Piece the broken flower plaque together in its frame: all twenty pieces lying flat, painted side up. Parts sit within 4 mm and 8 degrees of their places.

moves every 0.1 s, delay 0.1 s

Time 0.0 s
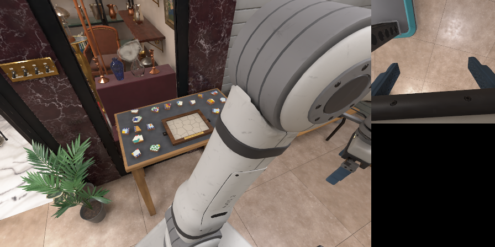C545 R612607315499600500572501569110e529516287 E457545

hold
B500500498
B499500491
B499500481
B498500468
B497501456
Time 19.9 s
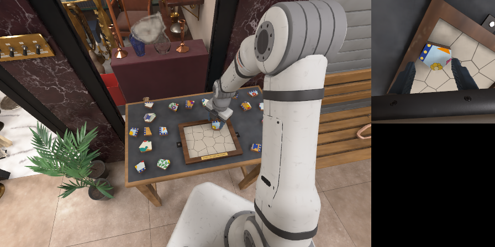C557 R537671363501600499571499429057e544534312 E526557

R455496497500510500500
R447499496500512500500
R444500496500513501500
R443500496500514501500
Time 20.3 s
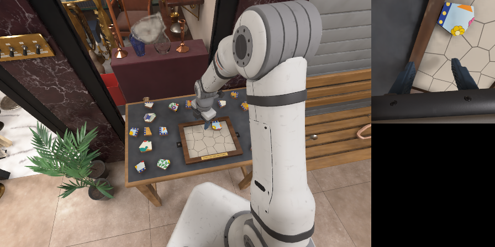C557 R516670362501600499558499418057e533535310 E526557

R443500496500514501500
R443500495500513501500
R443500495500513501500
R443500495500514500500
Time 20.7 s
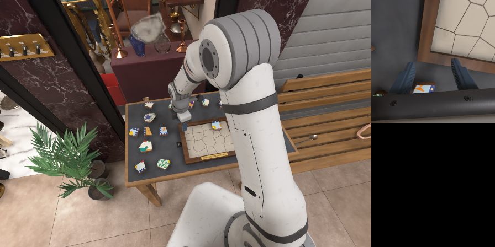C557 R492670359501600499541499409057e520538308 E526557

R443503496500514500500
R443506496500513501500
R447509496500512501500
R453511496501511501500
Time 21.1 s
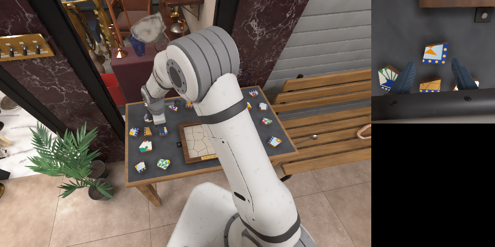C557 R469672357501600499522499403057e507545307 E526557

R464510497501509501500
R478508499500505501500
R490505500
R497502500500501500500
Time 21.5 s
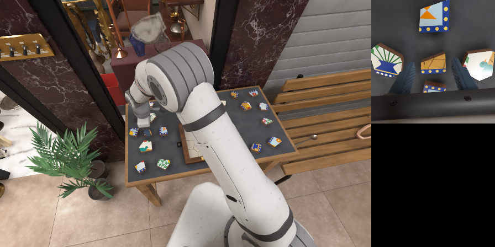C557 R458676357500600500514500401057e500550308 E526557

hold
hold
hold
R501504500
R502509500
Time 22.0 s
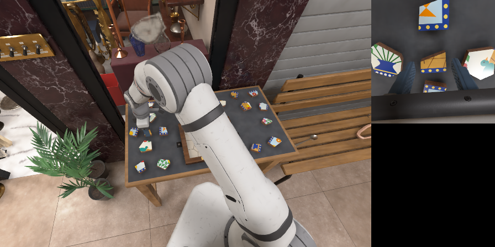C557 R458676357500600500513500401057e500550308 E526557

R501511500500499500500
R501509500
R500506500
R500503500500500500482
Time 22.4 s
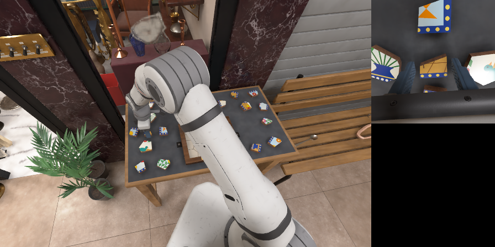C557 R459680357500600500514500401057e499553309 E526557

R500501500
hold
hold
hold
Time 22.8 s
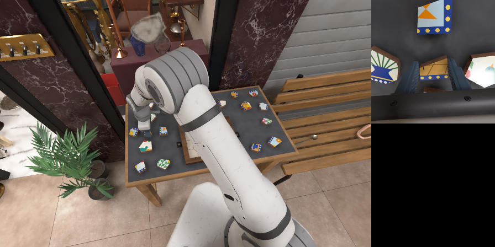C557 R459681357500600500514500401044e499553309 E526557

hold
R500498500500500500494
R500488500
R501478499
R504475498500498500500
R509478496500494500500
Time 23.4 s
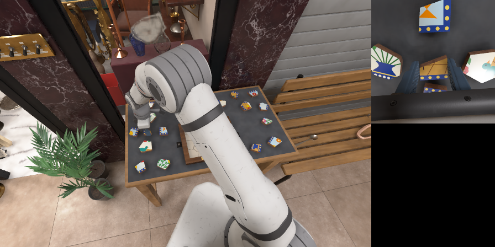C557 R459675357500600500514500401044e502548307 E526557

R521484491500484500500
R533489486500475500500
R544494482500468500500
R550498479500464499500
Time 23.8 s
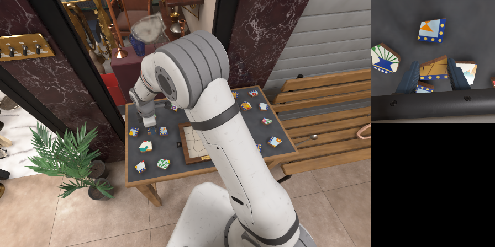C557 R469669352500600500540501408044e509539303 E526557

R553500477500461499500
R553500477499461499500
R553500478499461499500
R553501478500461499500
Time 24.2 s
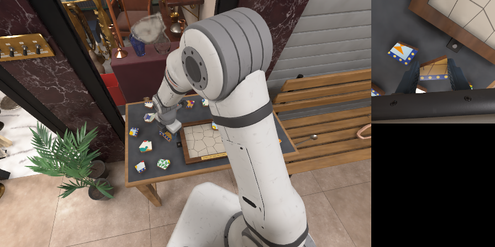C557 R491669343500600500582500443044e520531299 E526557

R553502477500460499500
R552504477500461499500
R546505480500465499500
R539506484500471499500
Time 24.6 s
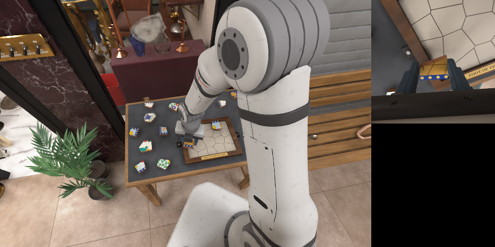C557 R513670334500600500600500496044e531526298 E526557

R526505490500480499500
R514504494500489500500
hold
hold
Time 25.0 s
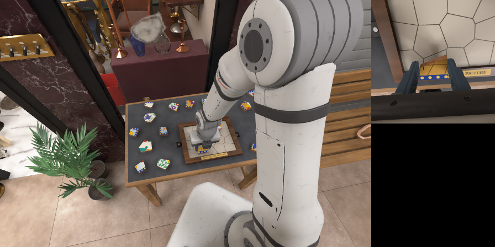C557 R523672330500600500598500521044e534526298 E526557

R500500500500500499500
hold
hold
hold
